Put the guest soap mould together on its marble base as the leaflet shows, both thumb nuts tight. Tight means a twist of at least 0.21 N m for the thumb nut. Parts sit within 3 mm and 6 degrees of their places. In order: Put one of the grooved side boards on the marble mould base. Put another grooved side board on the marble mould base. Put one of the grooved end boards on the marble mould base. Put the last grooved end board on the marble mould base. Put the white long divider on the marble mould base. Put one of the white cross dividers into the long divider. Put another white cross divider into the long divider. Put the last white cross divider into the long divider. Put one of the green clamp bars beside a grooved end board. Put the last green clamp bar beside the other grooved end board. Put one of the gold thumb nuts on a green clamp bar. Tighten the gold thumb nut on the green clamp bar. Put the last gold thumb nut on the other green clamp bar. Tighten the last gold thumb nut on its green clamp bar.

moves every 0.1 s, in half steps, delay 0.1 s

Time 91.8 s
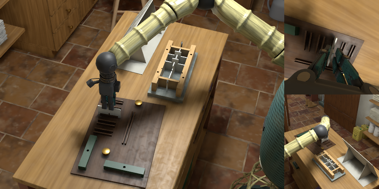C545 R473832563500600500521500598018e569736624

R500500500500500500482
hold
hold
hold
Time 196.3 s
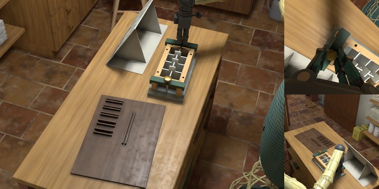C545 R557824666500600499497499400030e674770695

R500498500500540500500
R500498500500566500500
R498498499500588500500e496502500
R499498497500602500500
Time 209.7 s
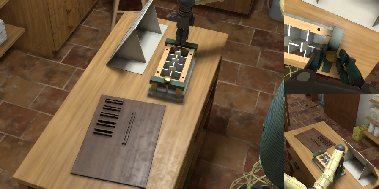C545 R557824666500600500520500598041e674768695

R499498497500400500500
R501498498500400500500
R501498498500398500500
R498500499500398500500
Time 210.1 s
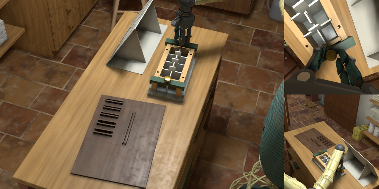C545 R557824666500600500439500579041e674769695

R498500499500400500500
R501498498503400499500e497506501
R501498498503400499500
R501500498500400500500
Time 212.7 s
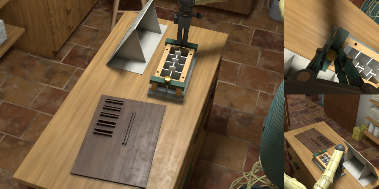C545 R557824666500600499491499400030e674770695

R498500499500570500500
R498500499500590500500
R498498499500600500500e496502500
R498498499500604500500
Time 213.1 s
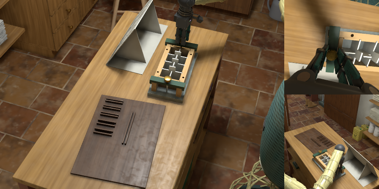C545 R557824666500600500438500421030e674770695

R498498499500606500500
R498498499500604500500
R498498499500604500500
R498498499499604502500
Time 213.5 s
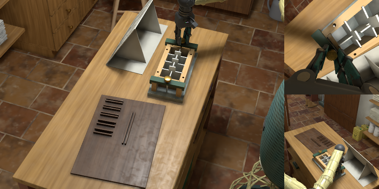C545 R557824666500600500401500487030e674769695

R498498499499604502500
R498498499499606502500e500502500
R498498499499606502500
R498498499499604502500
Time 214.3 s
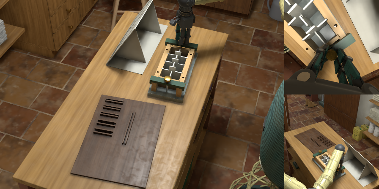C545 R557824666500600500477500597030e674768695

R498498499499604502500
R498498499499604502500
R498498499499604502500
R498498499499606502500
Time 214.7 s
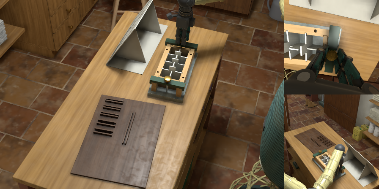C545 R557824666500600500552500586030e674768695

R498498499499604502500e500502500
R498498499499594502500
R498498499499578502500
R498498499502562501500
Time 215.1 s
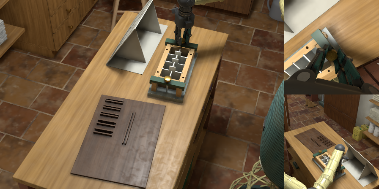C545 R557824666500600500596500527030e674768695

R498498499502546501500
R498498499500536500500
R498498499499532502500
R498498499499532502500
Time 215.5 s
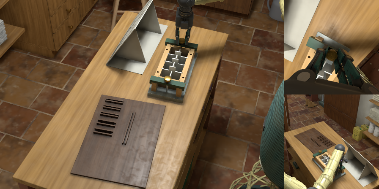C545 R557824666501600500599499489030e674767695

R498498499502534501500
R498498499502534501500
R498498499502534501500
R498498499500530500500
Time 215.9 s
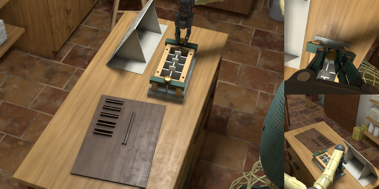C545 R557824666500600500594500466030e674767695

R498498499499520502500
R498498499499514502500
R498498499502514501500
R498498499502514501500
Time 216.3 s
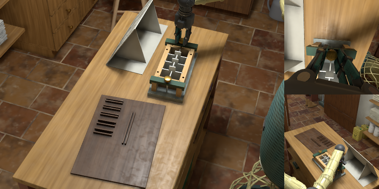C545 R557824666500600499587500451030e674767695

R498498499500514500500e502506501
R499498497500496500500
hold
hold
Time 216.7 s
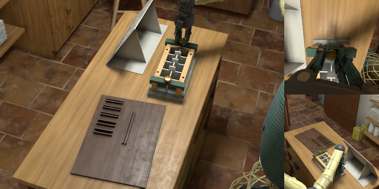C545 R557824666500600500585500448030e674768695

hold
hold
R499498497500506500500
R499498497500514500500
R499498497500514500500
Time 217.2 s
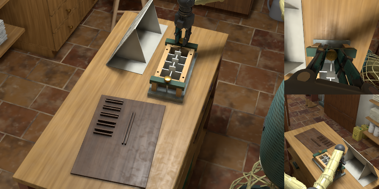C545 R557824666501600500584499446030e674767695

hold
hold
R499498497500514500500
R499500497500520500500
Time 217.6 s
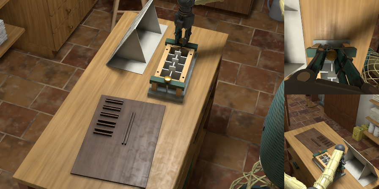C545 R557824666501600500583499444030e674767695

R499500497500516500500
hold
hold
R501498498500502500511
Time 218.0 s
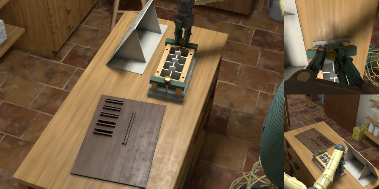C545 R557824666501600500578499437030e674767694

hold
hold
R498500499
hold
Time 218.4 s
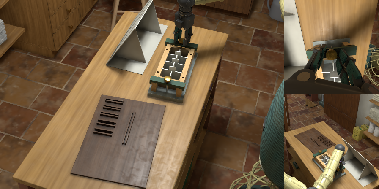C545 R557824666501600500577499437041e674767695

hold
hold
R501478498
R501452498
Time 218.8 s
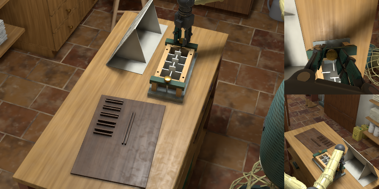C545 R557824666501600500577499437041e674767694

R504422493
R508402486500500500530
R521402470
R533414452500500500500
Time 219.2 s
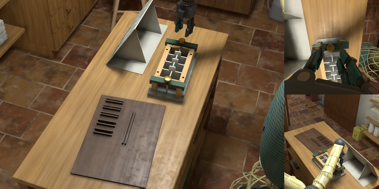C545 R558807664500600500577500437055e674763694

R537434447
R534452453
R524470463
R516480475
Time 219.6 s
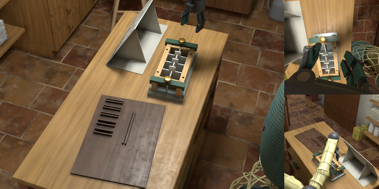C545 R566794654500600501577501437071e678760693

R508490486
R503496495
hold
hold
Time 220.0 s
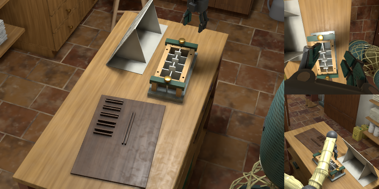C545 R567792652500600500577500437071e678759693

hold
hold
hold
hold
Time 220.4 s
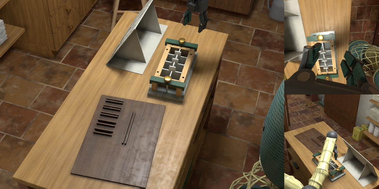C545 R567792652500600500577500437071e678759693

hold
hold
hold
hold
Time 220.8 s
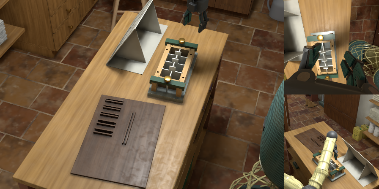C545 R567792652500600500577500437071e678759693

done
